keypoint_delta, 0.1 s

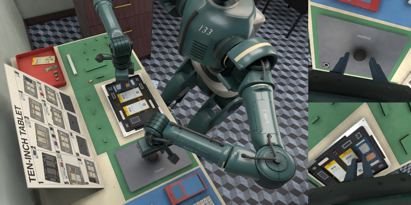R -87 781 608, 0 100 0, -6 0 100, 15. L 40 797 314, 0 100 0, -90 0 -43, 54. Base. Camera 1693, 4 83 55, 100 -5 0

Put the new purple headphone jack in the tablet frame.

R523502528505499508496499493 L500500500 B500500500
